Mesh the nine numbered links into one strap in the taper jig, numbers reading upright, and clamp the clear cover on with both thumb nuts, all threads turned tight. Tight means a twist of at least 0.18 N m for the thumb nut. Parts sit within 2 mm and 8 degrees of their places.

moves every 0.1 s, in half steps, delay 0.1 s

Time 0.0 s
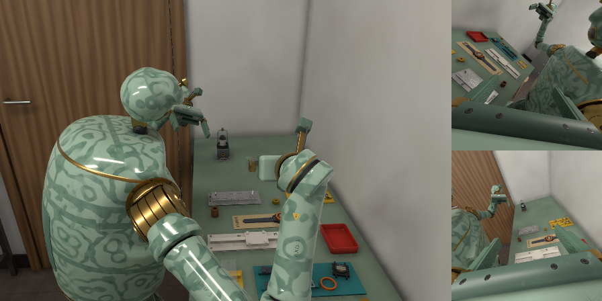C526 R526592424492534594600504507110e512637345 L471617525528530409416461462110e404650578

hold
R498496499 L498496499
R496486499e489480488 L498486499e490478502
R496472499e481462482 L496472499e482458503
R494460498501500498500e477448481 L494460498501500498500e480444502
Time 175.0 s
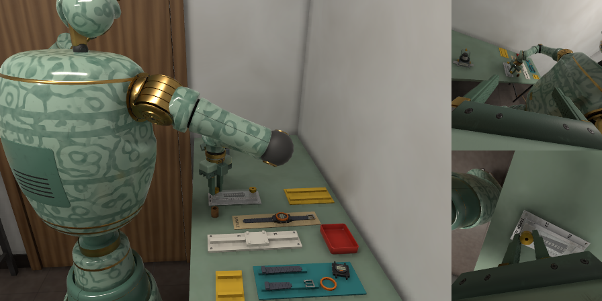C526 R491669512500600500577500564024e530598454 L391573571580530448461461417110e298593561

R500500500498606499500
R500500500500606500500
R500500500500608500500
R500500500500608500500
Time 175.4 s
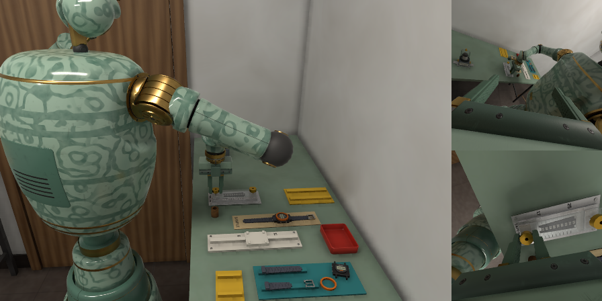C526 R491669512500600500600500494024e530599454 L391573571580530448461461417110e298593561

R500500500500608500500
R500498500498606499500
R500498500498606499500
R501498498500608500500
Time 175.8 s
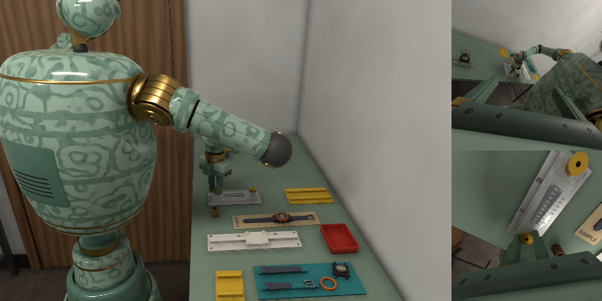C526 R491669512500600500566500425024e530599453 L391573571580530448461461417110e298593561

R501498498500608500500
R501498498499606502500
R501498498499608502500
R501498498497608500500
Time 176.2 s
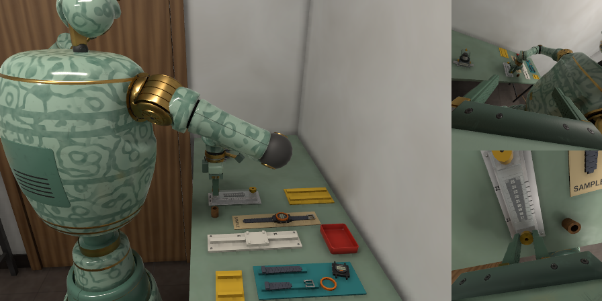C526 R491669512500600500494500400024e530600453 L391573571580530448461461417110e298593561

R501498498498606499500
R501498498498606499500
R501498498499608502500
R501498498499608502500
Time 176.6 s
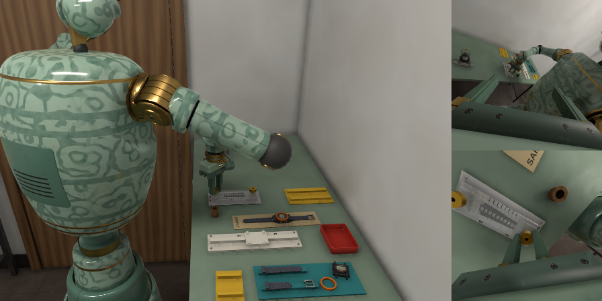C526 R491669512500600500426500433024e529600453 L391573571580530448461461417110e298593561

R501498498500608500500
R501498498498608499500
R501498498499608502500
R500498497499608502500
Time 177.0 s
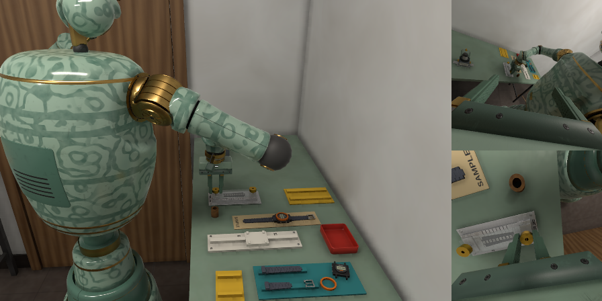C526 R491669512500600500400500506024e529600452 L391573571580530448461461417110e298593561

R500498497500606500500
R500498497499606502500
R500498497499606502500
R500498497497608500500
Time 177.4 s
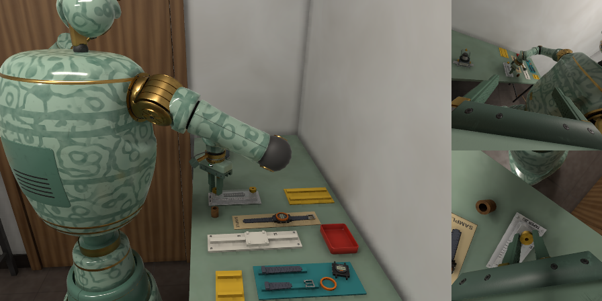C526 R491669512500600500433499574024e529601452 L391573571580530448461461417110e298593561

R500498497498608499500
R498498499500592500500
R498498499500550500500
R498498499500516500500
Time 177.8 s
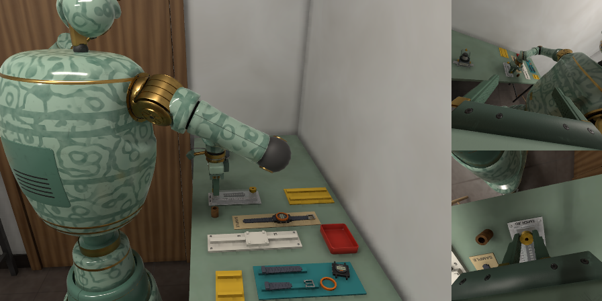C526 R491669512500600500496500600024e529601452 L391573571580530448461461417110e298593561

hold
hold
R498498499500500500511
hold
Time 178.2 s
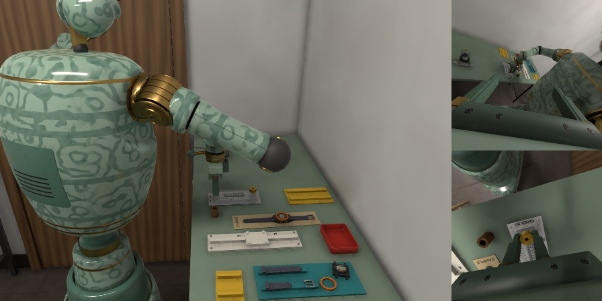C526 R491669512500600500499500600024e529602452 L391573571580530448461461417110e298593561

hold
hold
R503500500500484500500
R501500498500444500500
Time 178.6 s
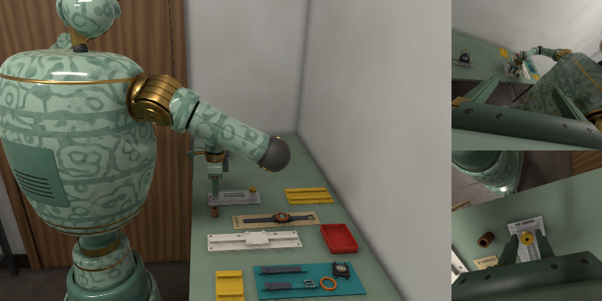C526 R491669512500600500498500600035e529602452 L391573571580530448461461417110e298593561

R500498500500408500500e498504499
R500498500500394500500
R498500499500392500500
R498500499500392500500
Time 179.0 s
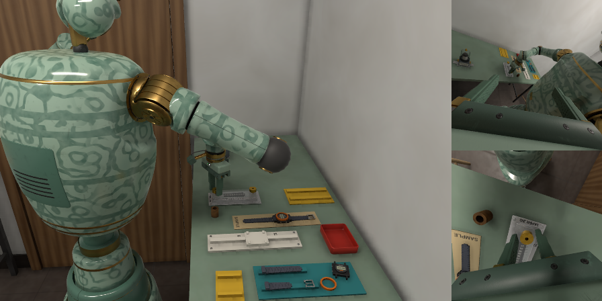C526 R491669512500600500438500578035e529602452 L391573571580530448461461417110e298593561

R500500500502394501500
R500500500502394501500
R501500498501392498500
R500498500501394498500
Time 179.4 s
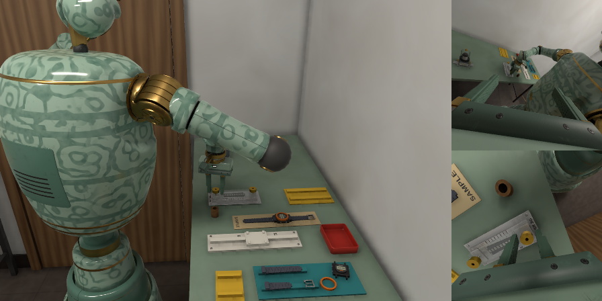C526 R491669512499600500401499512035e529601452 L391573571580530448461461417110e298593561

R498498499500394500500
R498500499500392500500
R500500500501392498500
R500498500501392498500
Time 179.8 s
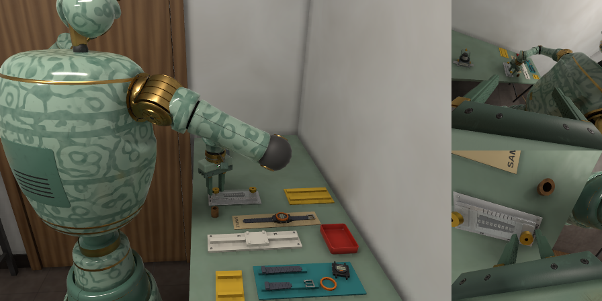C526 R491669512500600500421500438035e529601452 L391573571580530448461461417110e298593561

R500498500500392500500
R501500498500394500500
R501500498500394500500
R500500500502392501500
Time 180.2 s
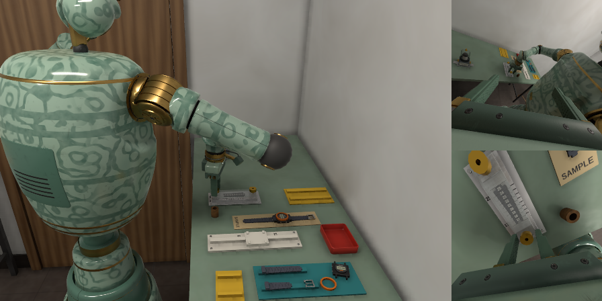C526 R491669512500600500487500401035e530600453 L391573571580530448461461417110e298593561

R500500500502392501500
R500498500501394498500
R500498500501394498500
R498500499500392500500
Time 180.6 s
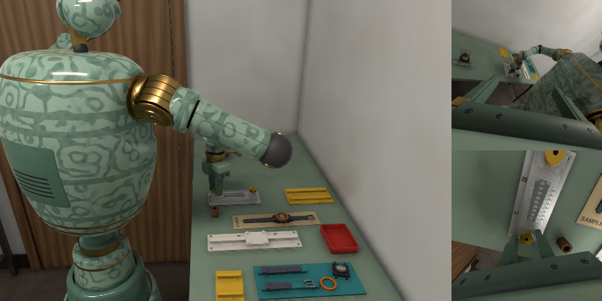C526 R491668512500600500561500421035e530599453 L391573571580530448461461417110e298593561

R498500499500392500500
R500500500502394501500
R500498500502394501500
R501498498501392498500
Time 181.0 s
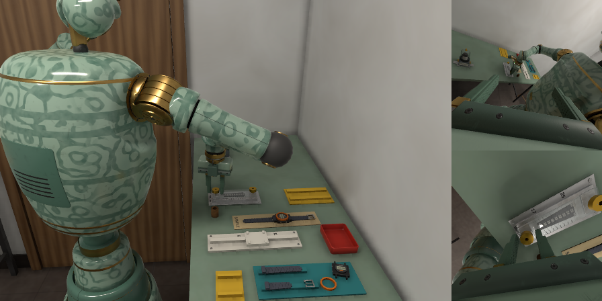C526 R491669512500600500599500487035e530599454 L391573571580530448461461417110e298593561

R501500498501392498500
R500500500500394500500
R500500500502410501500
R498498499502448501500
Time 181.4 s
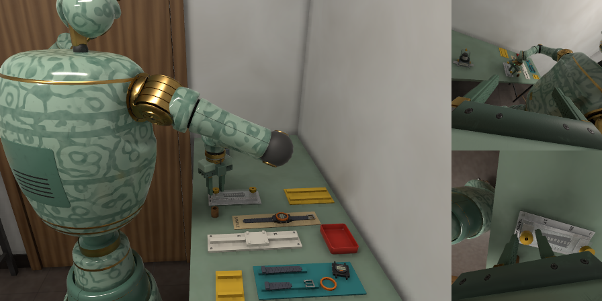C526 R491669512500600500580500560035e530598454 L391573571580530448461461417110e298593561

hold
hold
R500500500500502500481
hold
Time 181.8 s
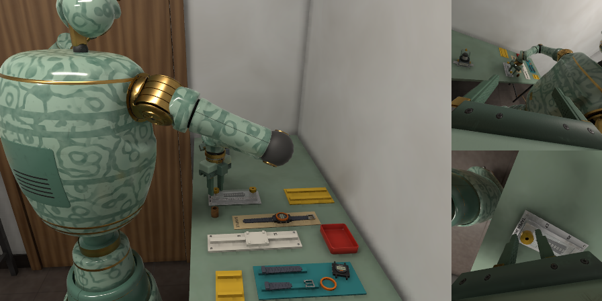C526 R491668512500600500571500571035e531598454 L391573571580530448461461417110e298593561

hold
hold
R500500500500516500500
R500500500500556500500
R500500500498590499500
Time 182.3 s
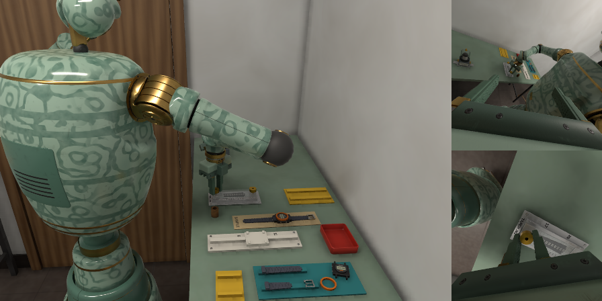C526 R491669512500600500574500567024e530598454 L391573571580530448461461417110e298593561

R500500500497604500500
R500500500500608500500
R500500500500608500500
R500500500500606500500
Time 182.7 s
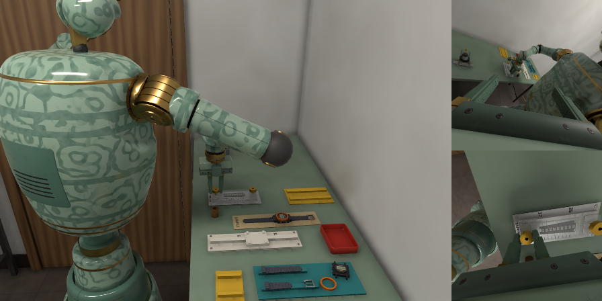C526 R491669512500600500600500503024e530599454 L391573571580530448461461417110e298593561

R500500500500606500500
R500500500500608500500
R500500500500608500500
R501500498499608502500
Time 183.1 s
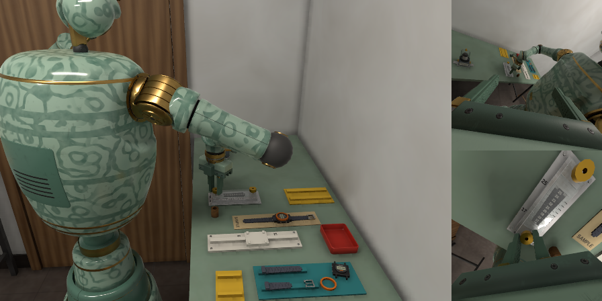C526 R491669512500600500573500432024e530599453 L391573571580530448461461417110e298593561

R501500498499608502500
R501500498498608499500
R501500498498606499500
R501500498497606500500
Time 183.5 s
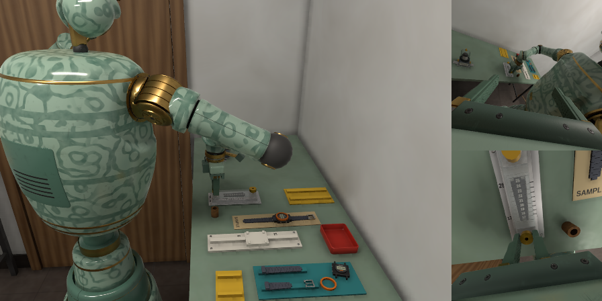C526 R491669512500600500503500400024e530600453 L391573571580530448461461417110e298593561

R501500498499608502500
R501500498500606500500
R501500498500606500500
R501500498499608502500
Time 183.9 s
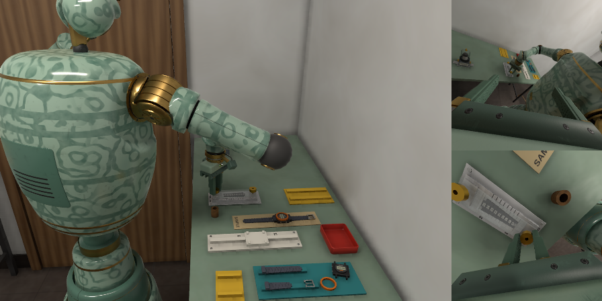C526 R491669512500600500432500426024e530600453 L391573571580530448461461417110e298593561

R501500498499608502500
R501500498499608502500
R501500498497608500500
R501500498499608502500
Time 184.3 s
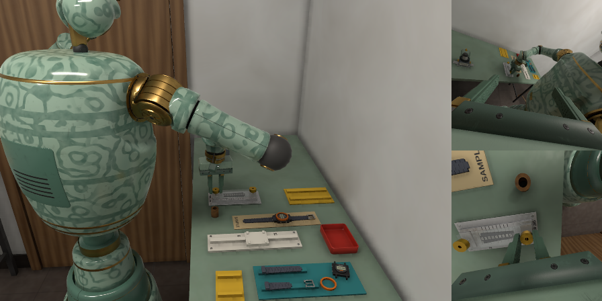C526 R491669512500600500400500496024e529601452 L391573571580530448461461417110e298593561

R500500500500608500500
R501498498500606500500
R501498498500606500500
R501498498499608502500
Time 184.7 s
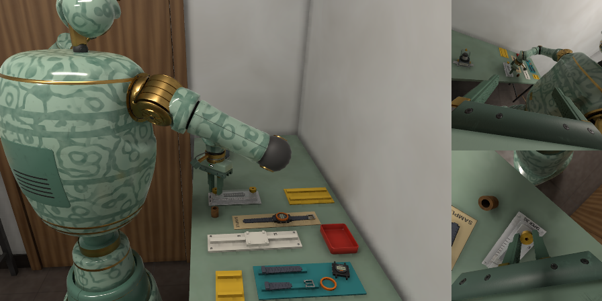C526 R491669512500600500426500567024e529601452 L391573571580530448461461417110e298593561

R498498499499608502500
R498498499500590500500
R498498499500552500500
hold
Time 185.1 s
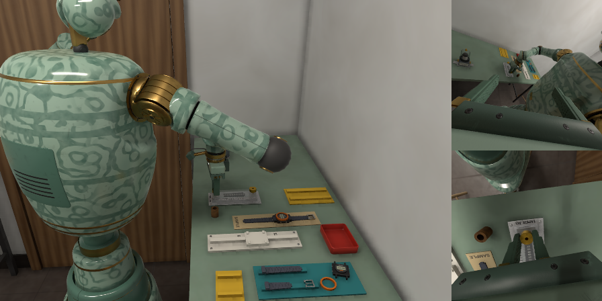C526 R491669512500600501491499600023e529602452 L391573571580530448461461417110e298593561

hold
R498498499500498500512
hold
R500498500500498500500
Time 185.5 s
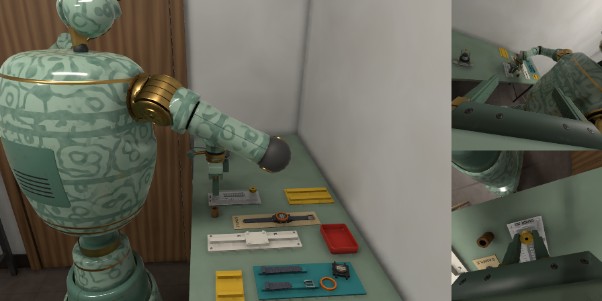C526 R491669512500600501498499600036e529602452 L391573571580530448461461417110e298593561

R500500500500466500500
R500500500500424500500
R501500498500398500500
R501500498500394500500
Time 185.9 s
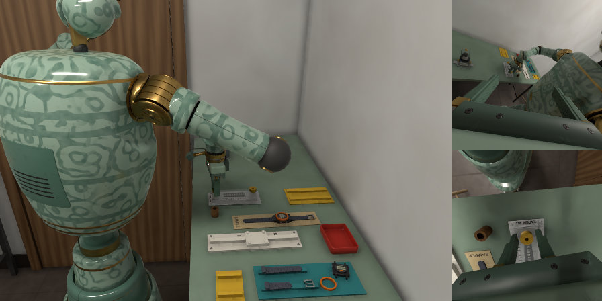C526 R491669512500600500472500596035e529601452 L391573571580530448461461417110e298593561

R498500499500392500500
R498500499501392498500
R500498500501394498500
R500498500500394500500
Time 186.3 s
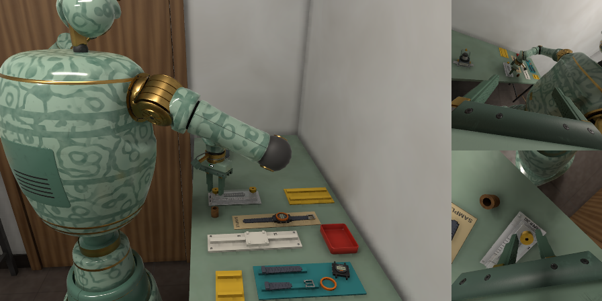C526 R491669512500600500418500557035e529601452 L391573571580530448461461417110e298593561

R500500500500394500500
R500500500500392500500
R501500498500392500500
R500500497500394500500
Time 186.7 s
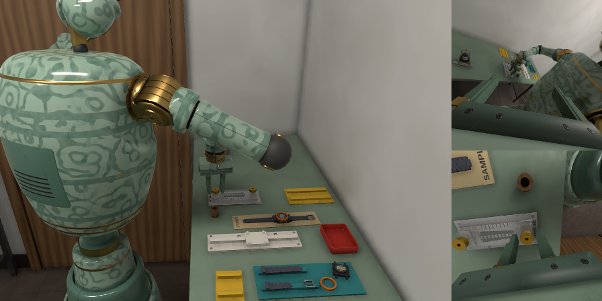C526 R491669512500600500404500473035e529600453 L391573571580530448461461417110e298593561

R498498499502394501500
R500498500503392500500
R500500500501392498500
R500500500501392498500
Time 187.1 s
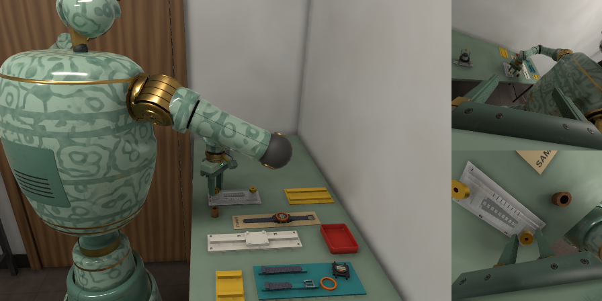C526 R491669512500600500451500413035e530600453 L391573571580530448461461417110e298593561

R500498500500392500500
R501498498500394500500
R501500498500394500500
R500500500502394501500
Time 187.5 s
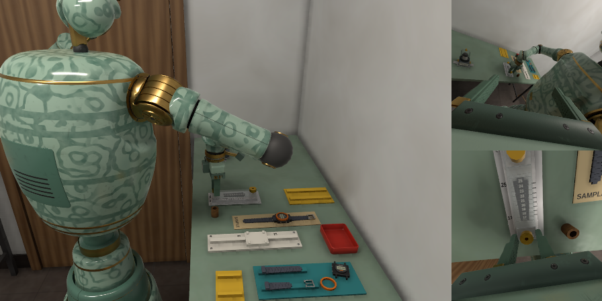C526 R491669512500600500526500404035e530599453 L391573571580530448461461417110e298593561

R500500500502394501500
R500500500501392498500
R498498499501392498500
R498498499500394500500
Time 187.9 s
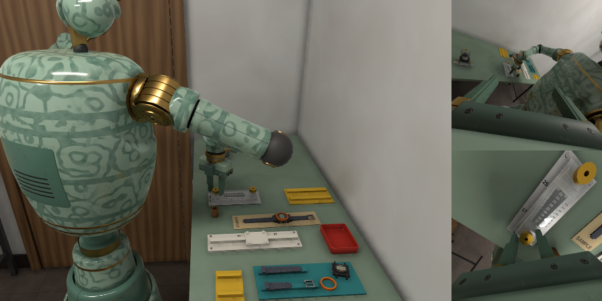C526 R491669512500600500587500450035e530599454 L391573571580530448461461417110e298593561

R500500500502394501500
R500500500502392501500
R501500498500392500500
R501498498501396498500
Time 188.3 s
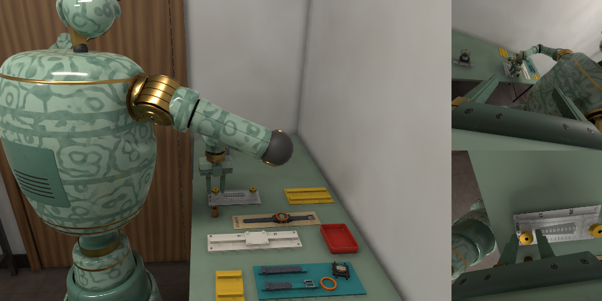C526 R491669512500600500597500526035e531598454 L391573571580530448461461417110e298593561

R500498500501428498500
R500498500500470500500
hold
R500500500500500500481
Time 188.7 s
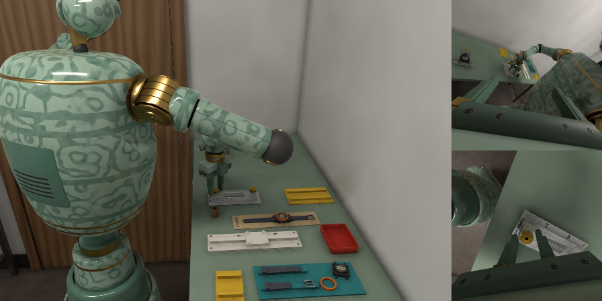C526 R491669512501600500571500570035e531598454 L391573571580530448461461417110e298593561

hold
R498500499
hold
R500500500500504500500
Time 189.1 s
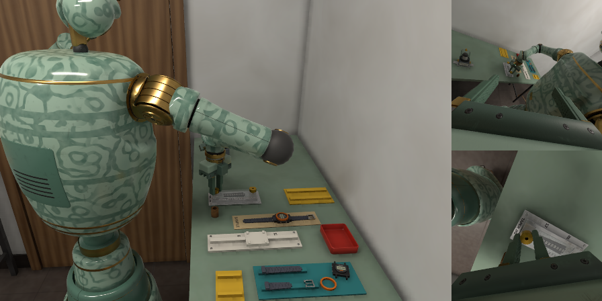C526 R491669512500600500571500570023e531598454 L391573571580530448461461417110e298593561

R500500500500536500500
R500500500500576500500
R500500500500600500500
R500500500500606500500e495508493
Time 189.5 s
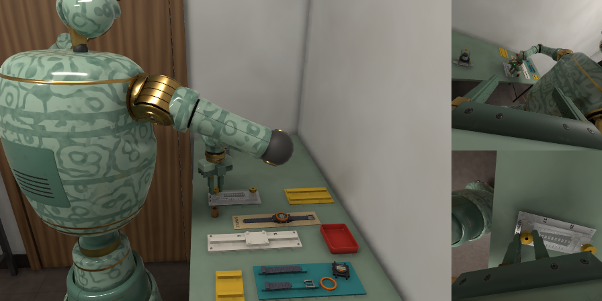C526 R491669512500600500591500541023e531598454 L391573571580530448461461417110e298593561

R500500500500608500500
R500500500500608500500
R500500500500608500500
R500500500499608502500
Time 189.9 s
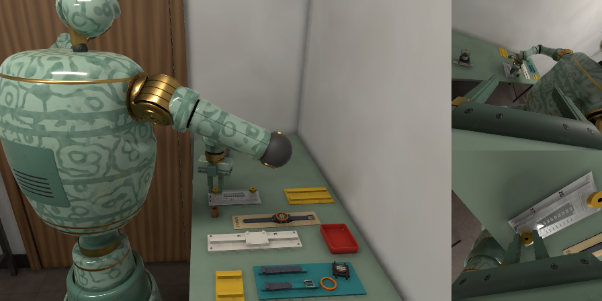C526 R491669512500600500593500465023e530599453 L391573571580530448461461417110e298593561

R500500500499606502500
R500500500500606500500
R501500498500608500500
R501500498500608500500
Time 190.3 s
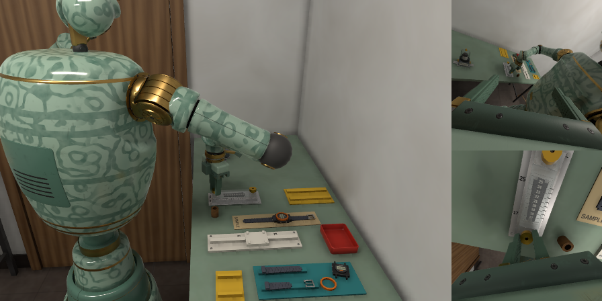C526 R491669512500600500541500409023e530600453 L391573571580530448461461417110e298593561

R501500498497606500500
R501500498497606500500
R501500498499606502500
R501500498499608502500
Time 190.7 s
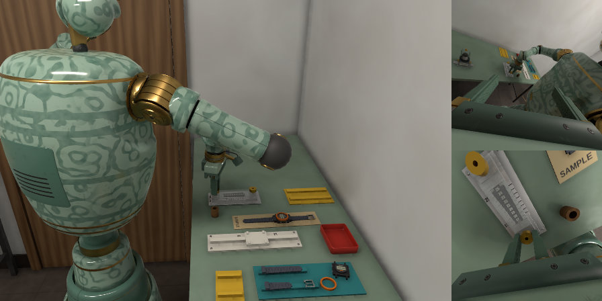C526 R491669512500600500465500406023e529600453 L391573571580530448461461417110e298593561

R501500498497608500500
R501500498497608500500
R501498498499608502500
R501498498499608502500
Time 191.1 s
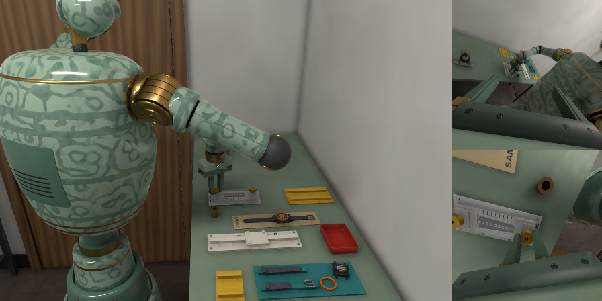C526 R491669512500600500409500458023e529601452 L391573571580530448461461417110e298593561

R500498497499606502504
R500498497499606502500
R500498497499608502500
R500498497499608502500
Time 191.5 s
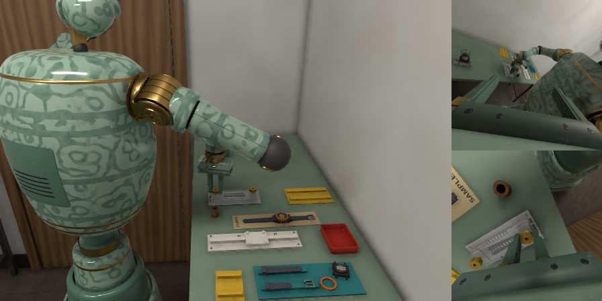C526 R491669512500600500406500534023e529601452 L391573571580530448461461417110e298593561

R500498497499606502500
R500498497499606502500
R500498497499608502500
R498498499499606502500
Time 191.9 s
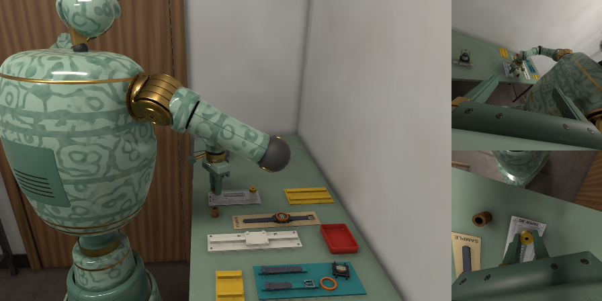C526 R491669512500600500457500590023e529601452 L391573571580530448461461417110e298593561

R498498499500572500500
R498498499500530500500
hold
hold
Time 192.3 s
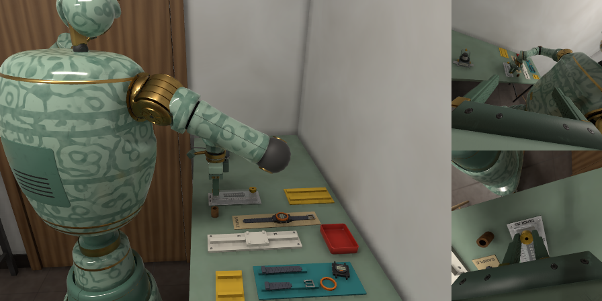C526 R491669512500600501498499600023e528602451 L391573571580530448461461417110e298593561

hold
R498498499500500500512
hold
R500498500500496500500
R501500498500464500500
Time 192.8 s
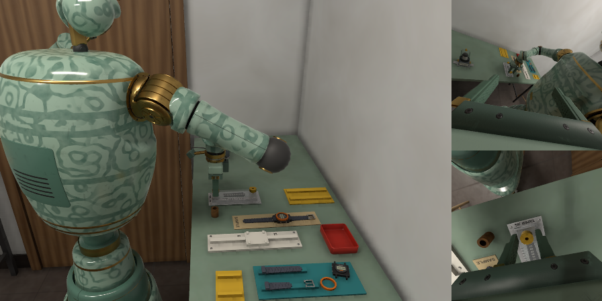C526 R491669512500600501499499600035e528602451 L391573571580530448461461417110e298593561

R501500498500424500500
R500500500500400500500
R500498500500394500500
R500498500501392498500
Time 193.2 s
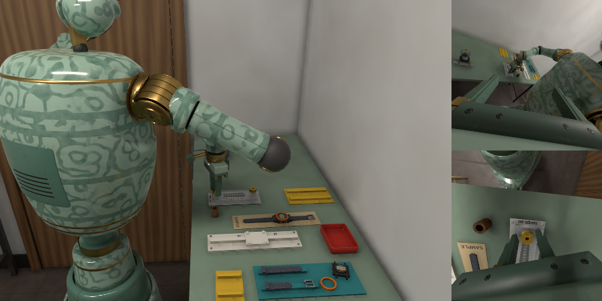C526 R491669512500600500454500589035e529601452 L391573571580530448461461417110e298593561

R500500500501392498500
R498500499500392500500
R498500499500394500500
R500498500500394500500
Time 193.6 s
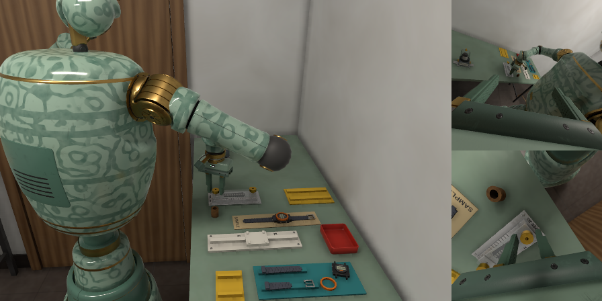C526 R491669512500600500405500531035e529601452 L391573571580530448461461417110e298593561

R500498500500392500500
R501500498500392500500
R501500498502392501500
R500500500503394500500
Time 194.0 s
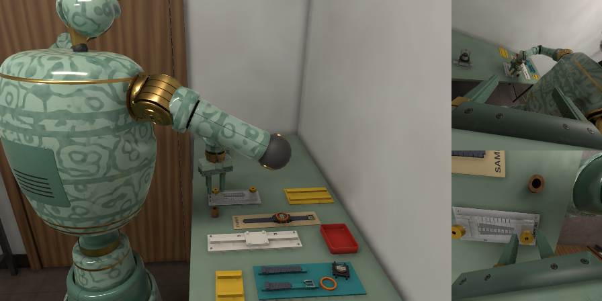C526 R491669512500600499411500455035e529600453 L391573571580530448461461417110e298593561

R500500500501394498500
R498500499501392498500
R500498500500392500500
R500498500500392500500
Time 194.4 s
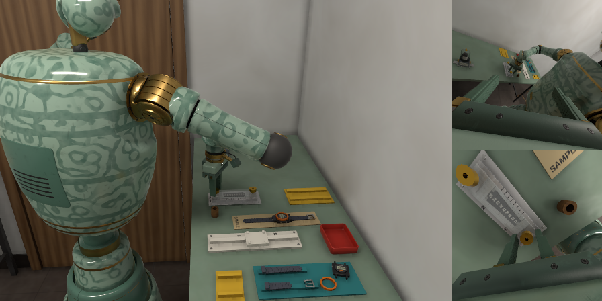C526 R491669512500600500469500405035e530600453 L391573571580530448461461417110e298593561

R500500500500392500500
R498500499502394501500
R500498500502394501500
R501498498501392498500
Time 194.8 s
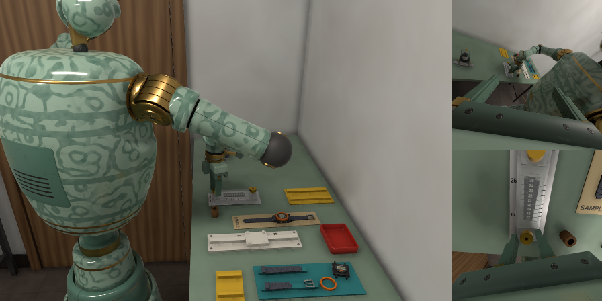C526 R491669512500600500545500411035e530599453 L391573571580530448461461417110e298593561

R501500498501392498500
R500500500500394500500
R500500500500394500500
R500498500502394501500
